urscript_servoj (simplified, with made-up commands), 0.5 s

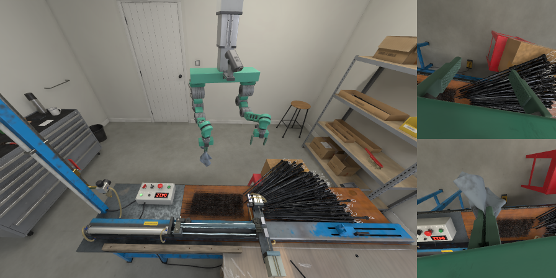R joints -2 -12 74 55 111 158 111, 480 -223 972, 0 0 -100, -3 100 0, 2. L joints 0 -28 87 56 114 155 102, 440 238 974, 0 0 -100, 20 98 0, 104. Torso joints 299. Base. Camera 1279 -326 1782, -76 12 -64, 14 99 1
right: servoj([-0.0297, -0.2096, 1.2875, 0.9548, 1.9319, 2.7655, 1.9304])
right: rq_move(250)
left: servoj([0.0074, -0.4802, 1.5121, 0.9861, 1.9851, 2.7068, 1.7784])
left: rq_move(0)
set_torso([0.299])
set_base([0.000, 0.000, 0.0000])

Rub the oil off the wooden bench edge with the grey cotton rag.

right: servoj([-0.0301, -0.2087, 1.2875, 0.9539, 1.9316, 2.7652, 1.9298])
right: rq_move(255)
left: servoj([0.0078, -0.4791, 1.5121, 0.9851, 1.9854, 2.7071, 1.7780])
set_base([0.024, 0.073, 0.0071])
